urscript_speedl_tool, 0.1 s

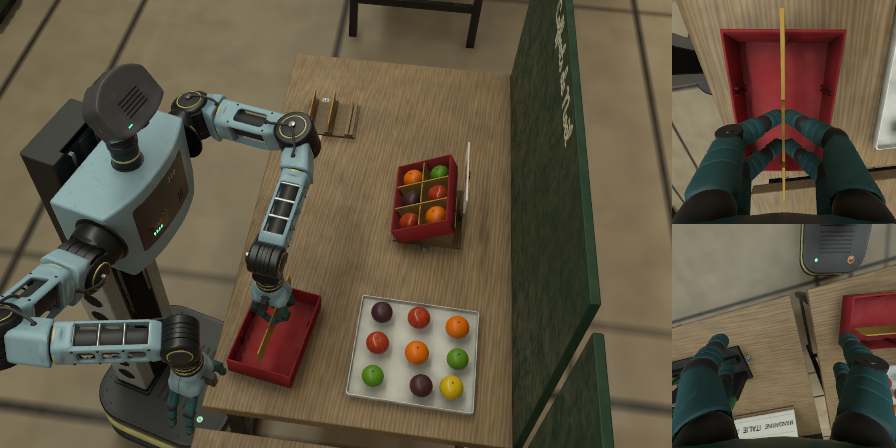R -254 1343 625, 0 100 0, 38 0 92, 112, tips 19 -66 131, 19 66 131, -19 66 131, -19 -66 131. L -125 1468 889, 2 100 4, 95 0 -30, 0, tips 19 6 131, 19 -8 130, -19 -7 130, -19 7 130. Base. Camera 1581, 1 79 62, 100 -1 0

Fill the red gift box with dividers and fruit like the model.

speedl(in_tool([0.000, 0.000, 0.000, 0.00, 0.00, 0.00]), a=5) # right
rq_move(0) # right
set_thumb([0.000, 0.000, 0.000]) # right
set_index([0.000, 0.000, 0.000]) # right
set_middle([0.000, 0.000, 0.000]) # right
set_ring([0.000, 0.000, 0.000]) # right
speedl(in_tool([-0.004, 0.000, 0.032, 0.00, 0.00, 0.00]), a=5) # left
rq_move(255) # left
set_thumb([0.000, 0.000, 0.000]) # left
set_index([0.000, 0.000, 0.000]) # left
set_middle([0.000, 0.000, 0.000]) # left
set_ring([0.000, 0.000, 0.000]) # left
set_base([0.000, 0.000, 0.00])
